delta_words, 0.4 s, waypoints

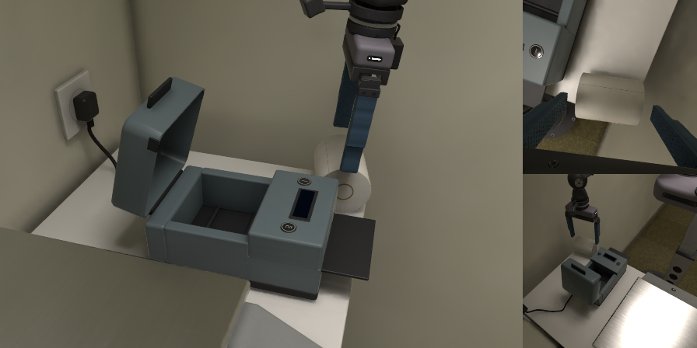R 133 369 662, -8 100 1, 5 0 100, 123. Camera 467, 1 55 84, 100 -2 0

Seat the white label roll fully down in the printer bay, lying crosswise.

R down 20 tipaway 0
